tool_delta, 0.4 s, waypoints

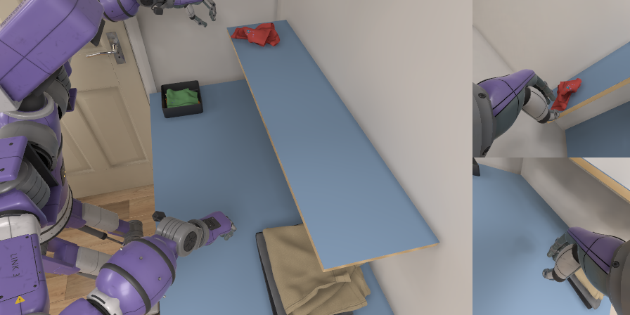R -84 778 380, -6 100 7, 74 0 67, 28, tips 15 25 124, 21 68 125, 4 68 125, -12 69 122. L -115 513 1081, 48 87 15, -83 50 -25, 20, tips 15 -29 124, 21 -64 125, 4 -64 125, -13 -64 122. Base. Camera 1700, -2 76 65, 100 3 0

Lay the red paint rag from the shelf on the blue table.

R500500500500500500499t500500500i500499500m500500500r500500500 L491492507501500501525t500514500i500485500m500485500r500485500 B500500500
